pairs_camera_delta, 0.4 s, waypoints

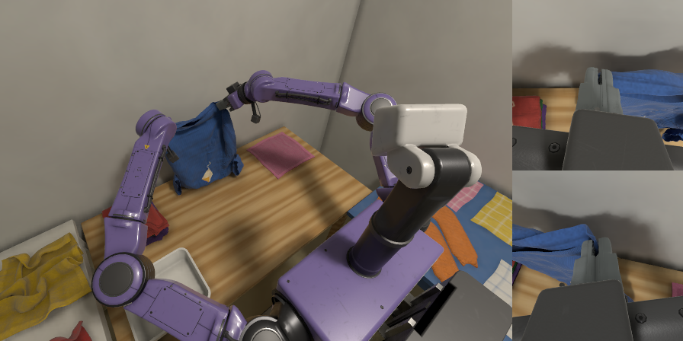R -127 -240 897, -71 8 70, 51 -62 59, 4. L -323 -133 793, -38 -15 91, 89 -33 32, 2. Base. Camera 865, 1 -68 -73

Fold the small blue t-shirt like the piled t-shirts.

R: position x=+43 y=+89 z=+11 rotation rx=-5.4 ry=+6.6 rz=-6.5 grip=-2 | L: position x=+43 y=+89 z=+11 rotation rx=-9.7 ry=+3.7 rz=-3.6 grip=+3 | base forward=+0 left=+0 turn_left=+0.0
